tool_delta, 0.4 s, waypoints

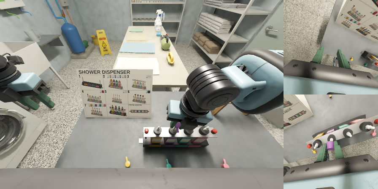R 132 343 153, -4 100 5, 99 4 -15, 21. L -358 279 199, 1 100 1, 99 -1 16, 42. Base. Head 0 48. Camera 1334, 0 74 67, 100 0 0

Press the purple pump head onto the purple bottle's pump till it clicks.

R500500505500500500479 L500500501500500500500 B500500500
